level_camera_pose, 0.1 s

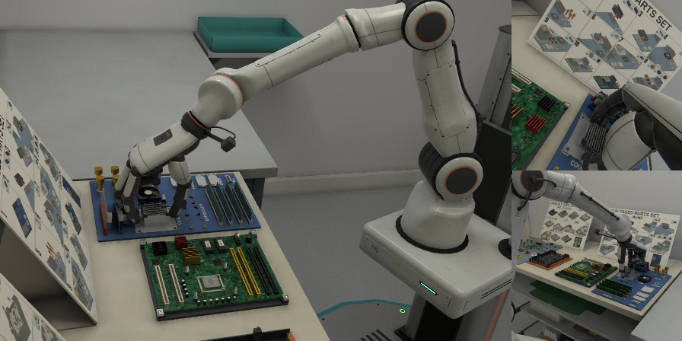R -132 759 1125, 0 100 0, -96 0 -29, 60, tips 21 26 176, 34 107 178, 9 107 178, -14 57 88, -30 55 80. Base. Camera 791, 5 49 87, 99 -11 0
R467690531500600500404500471060t500500500i500500500m500500500r500500500l500500500 B500500500

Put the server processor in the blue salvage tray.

Rm500499500r500500504l501500503
